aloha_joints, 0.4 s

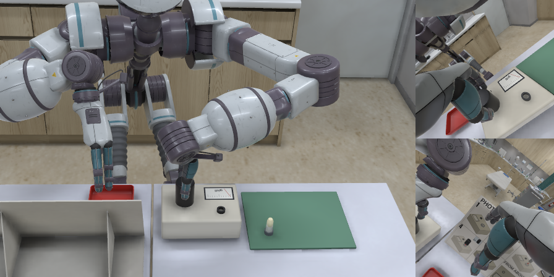R joints 108 57 -49 136 65 -102 65, 610 -198 987, 0 0 -100, 100 0 0, 119, tips 21 -14 152, 30 130 154, 6 130 155. L joints 134 27 -98 103 127 -102 -121, 583 30 869, 0 -3 -100, 96 -29 1, 57, tips 22 -19 153, 30 -97 155, 6 -97 154. Torso joints 277. Camera 1825 -279 1935, -78 23 -58, 25 97 5
[2.339, 0.471, -1.718, 1.796, 2.223, -1.777, -2.106, 0.48, 0.022, -0.019, 0.153, 0.030, -0.097, 0.155, 0.006, -0.097, 0.154, 1.889, 1.004, -0.861, 2.370, 1.132, -1.785, 1.141, 1.00, 0.021, -0.014, 0.152, 0.030, 0.130, 0.154, 0.006, 0.130, 0.155, 0.277]

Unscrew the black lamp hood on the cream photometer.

[2.499, 0.347, -1.888, 1.864, 2.082, -1.862, -2.644, 0.48, 0.022, -0.019, 0.153, 0.030, -0.097, 0.155, 0.006, -0.097, 0.154, 1.891, 1.000, -0.861, 2.368, 1.132, -1.787, 1.142, 1.00, 0.021, -0.014, 0.152, 0.030, 0.130, 0.154, 0.006, 0.130, 0.155, 0.276]
